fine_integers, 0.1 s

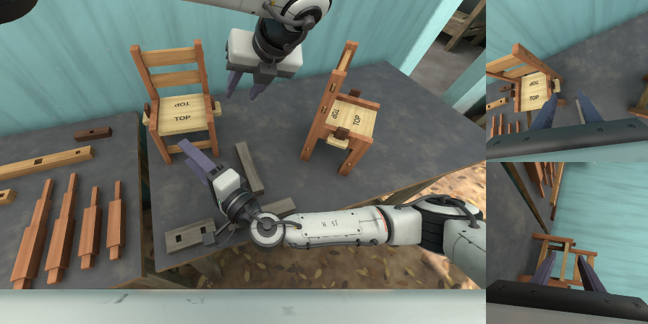R 444 132 139, 73 68 -3, 2 3 100, 54. L 567 5 223, 43 30 -85, 18 -95 -24, 50. Base. Head 0 54. Camera 143 0 525, 58 0 -81, 0 -100 0
44437,13225,13921,7623,17650,17056,5422,56715,474,22288,-27740,-1653,-6742,4992,0,0,0,-2,9483

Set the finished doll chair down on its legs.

done
